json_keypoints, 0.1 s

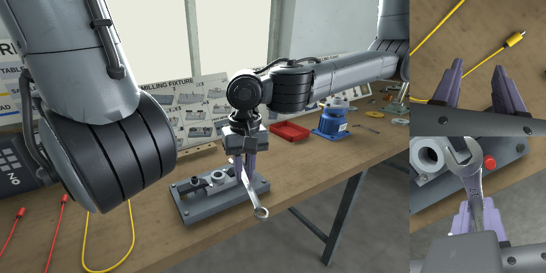R 108 -37 110, 0 -1 -100, -31 -95 1, 18. L 319 281 112, 0 0 -100, 63 -78 0, 40. Base. Camera -206 190 414, 82 -34 -46, -42 -91 -7
{"right": {"points": [108.2, -36.8, 230.4, 114.3, -19.3, 110.3, 102.4, -55.6, 110.5]}, "left": {"points": [319.1, 281.5, 231.7, 337.7, 258.0, 111.7, 299.9, 304.4, 111.6]}, "base": [0.0, 0.0, 0.000]}

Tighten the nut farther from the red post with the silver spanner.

{"right": {"points": [112.6, -29.1, 233.4, 112.9, -18.9, 113.5, 111.6, -38.9, 113.4]}, "left": {"points": [319.0, 282.1, 231.8, 337.6, 258.6, 111.8, 299.8, 305.0, 111.8]}, "base": [-0.1, 0.0, 0.000]}
